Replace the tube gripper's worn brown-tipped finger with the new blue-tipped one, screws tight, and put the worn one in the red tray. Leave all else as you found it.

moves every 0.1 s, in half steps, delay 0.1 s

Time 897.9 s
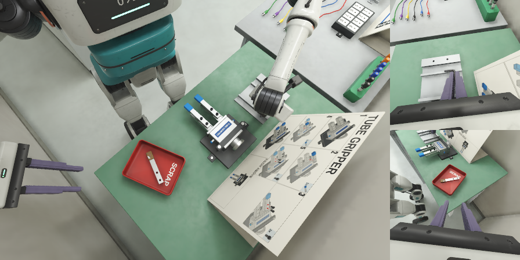C570 R426644266558582505508500400040e331588311 L575673339540582541572500430005e570590377

hold
hold
hold
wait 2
L500500500500500500519
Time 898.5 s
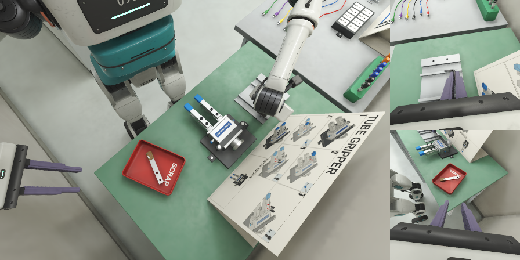C570 R426644265557582505509500400040e330588312 L575673339540582541572500430005e570590378

hold
hold
hold
hold
hold
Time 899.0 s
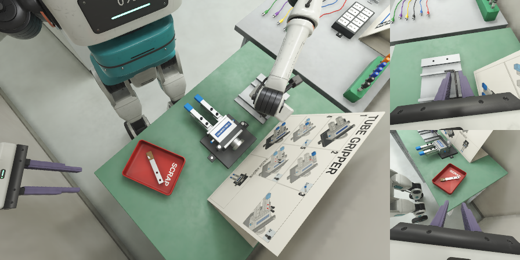C570 R426644265557582505509500400040e330588312 L575673339540582541572500430024e570590378

L498488499
L494466495
L493446492500500500526
L493434492e496460499
